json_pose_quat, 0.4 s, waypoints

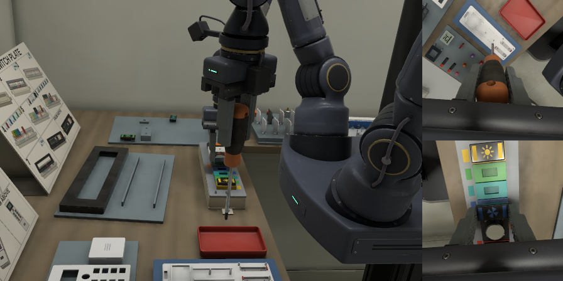R 319 -98 81, 0 12 -99, 100 -1 0, 42. L 364 252 281, 0 0 -100, -79 -61 1, 33. Base. Camera 481 869 529, -12 -91 -38, -99 10 7
{"right": {"position": [0.319, -0.098, 0.081], "rotation": [0.042, -0.708, -0.704, -0.041], "gripper": 0.042}, "left": {"position": [0.364, 0.252, 0.281], "rotation": [0.003, 0.897, -0.442, -0.001], "gripper": 0.033}, "base": [0.000, 0.000, 0.000]}

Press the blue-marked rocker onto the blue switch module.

{"right": {"position": [0.319, -0.098, 0.071], "gripper": 0.033}, "left": {"position": [0.364, 0.251, 0.281], "gripper": 0.000}}
